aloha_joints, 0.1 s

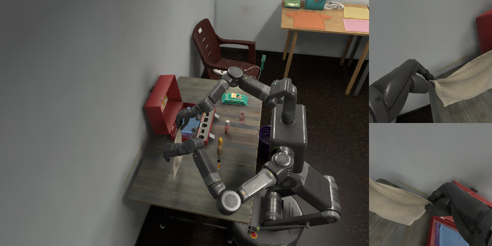R joints 112 20 -95 93 58 -70 86, 603 8 1011, 21 17 -96, 98 -4 21, 0, tips 17 41 125, 22 54 126, 4 47 125, -13 47 122, -27 49 110. L joints 90 51 -65 103 57 -72 55, 604 214 1014, 21 -17 -96, -98 -3 -21, 0, tips 15 -40 125, 21 -51 126, 9 -51 126, -13 -47 122, -28 -49 109. Torso joints 215. Base. Camera 248 1167 2257, 19 -68 -71, -97 -23 -4
[1.578, 0.889, -1.137, 1.794, 1.002, -1.252, 0.958, 0.00, 0.015, -0.040, 0.125, 0.021, -0.051, 0.126, 0.009, -0.051, 0.126, -0.013, -0.047, 0.122, -0.028, -0.049, 0.109, 1.961, 0.358, -1.656, 1.631, 1.005, -1.225, 1.500, 0.00, 0.017, 0.041, 0.125, 0.022, 0.054, 0.126, 0.004, 0.047, 0.125, -0.013, 0.047, 0.122, -0.027, 0.049, 0.110, 0.215, 0.000, 0.000, 0.000]

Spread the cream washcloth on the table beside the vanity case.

[1.577, 0.886, -1.139, 1.796, 0.993, -1.257, 0.966, 0.00, 0.021, -0.086, 0.098, 0.018, -0.024, 0.112, 0.005, -0.039, 0.119, -0.013, -0.047, 0.122, -0.028, -0.049, 0.109, 1.963, 0.360, -1.655, 1.633, 1.007, -1.228, 1.498, 0.00, 0.022, 0.086, 0.097, 0.019, 0.027, 0.113, 0.005, 0.034, 0.117, -0.013, 0.046, 0.122, -0.027, 0.050, 0.109, 0.215, 0.000, 0.000, 0.000]
